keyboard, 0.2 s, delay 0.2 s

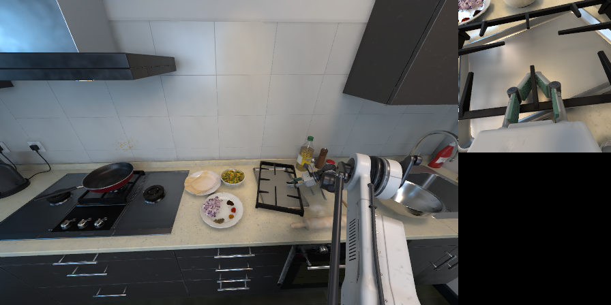R 391 696 749, -80 57 19, 23 0 97, 2. Base. Camera 726, 0 51 86, 100 0 0

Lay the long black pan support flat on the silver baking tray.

> z67
